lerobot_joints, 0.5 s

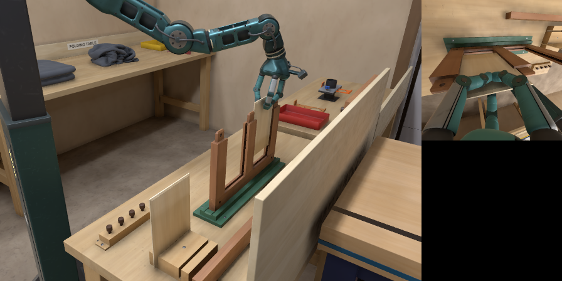R joints 36 54 52 6 -81 152, 534 -354 1051, -27 -5 -96, -95 18 26, 0, tips 0 -5 151, 5 3 150, -11 7 153. Torso joints 792. Base. Camera -242 -1106 1422, 54 73 -43, 81 -58 3
{"j1.pos": 36.2, "j2.pos": 53.7, "j3.pos": 52.2, "j4.pos": 6.5, "j5.pos": -81.3, "j6.pos": 152.2, "grip.pos": 0, "thumb_x.pos": 0.0, "thumb_y.pos": -5.5, "thumb_z.pos": 150.7, "index_x.pos": 5.5, "index_y.pos": 3.2, "index_z.pos": 149.9, "middle_x.pos": -11.5, "middle_y.pos": 6.6, "middle_z.pos": 153.0, "t1.pos": 792.0, "forward.pos": 0.0, "left.pos": 0.0, "turn_left.pos": 0.0}

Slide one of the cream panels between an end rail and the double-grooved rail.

{"j1.pos": 36.2, "j2.pos": 52.1, "j3.pos": 46.1, "j4.pos": 6.7, "j5.pos": -73.1, "j6.pos": 151.2, "grip.pos": 24, "thumb_x.pos": 0.0, "thumb_y.pos": 20.0, "thumb_z.pos": 131.6, "index_x.pos": -24.5, "index_y.pos": -13.8, "index_z.pos": 122.0, "middle_x.pos": 26.7, "middle_y.pos": -14.9, "middle_z.pos": 119.5, "t1.pos": 792.0, "forward.pos": 0.0, "left.pos": 0.0, "turn_left.pos": 0.0}
